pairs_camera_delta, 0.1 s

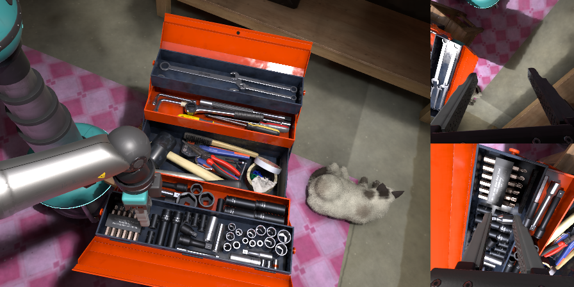R -142 140 692, -4 58 81, -1 -82 58, 32. L -163 -506 769, -9 47 88, -35 -84 41, 80. Camera 897, 9 -47 -88

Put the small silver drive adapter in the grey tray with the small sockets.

R: position x=-1 y=+4 z=+5 rotation rx=+0.0 ry=+0.0 rz=+0.0 grip=-32
